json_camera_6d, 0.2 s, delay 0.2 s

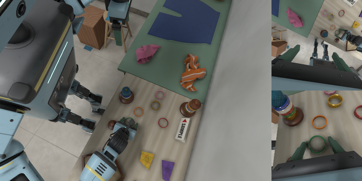R -35 184 815, 21 -23 95, 92 37 -12, 75. L -47 -220 506, -4 39 92, -18 91 -39, 110. Base. Camera 1641, 4 -39 -92
{"right": {"position": [-0.035, 0.184, 0.815], "rotation": [0.328, -0.897, -0.295, 0.920, 0.374, -0.116], "gripper": 0.075}, "left": {"position": [-0.047, -0.220, 0.506], "rotation": [0.984, 0.177, -0.036, -0.177, 0.905, -0.387], "gripper": 0.110}, "base": [0.000, 0.000, 0.000]}

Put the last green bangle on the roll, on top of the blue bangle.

{"right": {"position": [-0.035, 0.184, 0.815], "rotation": [0.325, -0.897, -0.299, 0.920, 0.373, -0.118], "gripper": 0.047}, "left": {"position": [-0.047, -0.220, 0.506], "rotation": [0.984, 0.177, -0.036, -0.177, 0.905, -0.387], "gripper": 0.110}, "base": [0.000, 0.000, 0.000]}
